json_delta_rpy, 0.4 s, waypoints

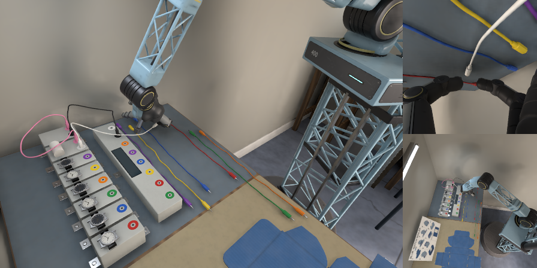R 727 -168 32, -19 -56 -81, 85 -50 15, 24, tips 0 -25 158, 30 124 158, 0 23 161, -30 125 157. Base. Camera 756 662 612, -22 -76 -61, -97 21 9

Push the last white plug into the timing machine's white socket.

{"arm": {"position": {"x": 0.1, "y": -0.4, "z": -4.0}, "rotation": {"roll": 0.0, "pitch": -0.1, "yaw": 0.8}, "thumb": {"thumb_x": 0.0, "thumb_y": 0.3, "thumb_z": -0.1}, "index": {"index_x": 0.0, "index_y": 0.9, "index_z": -0.8}, "middle": {"middle_x": 0.0, "middle_y": 0.1, "middle_z": -0.1}, "ring": {"ring_x": 0.0, "ring_y": 0.7, "ring_z": -0.6}}, "base": {"forward": -0.2, "left": 0.0, "turn_left": 0.0}}
